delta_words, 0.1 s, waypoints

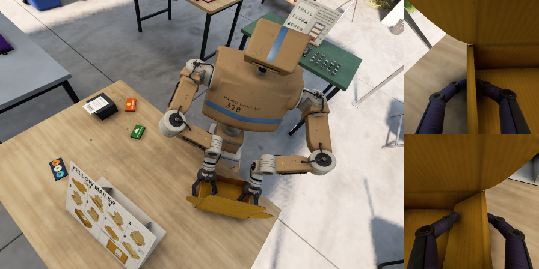R 135 900 209, -9 65 -75, -98 8 18, 48, tips 0 -32 146, 0 33 147. L 353 931 161, -15 71 -69, -98 -2 19, 4, tips 0 10 143, 0 -11 144. Base. Camera 952, 12 84 53, 99 -15 0

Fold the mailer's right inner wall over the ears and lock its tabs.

R left 2 down 8 near 2 tipleft 4 close 15t500501500i500498500 L right 2 down 6 tipnear 1 close 4t500494497i500513495 B500501500
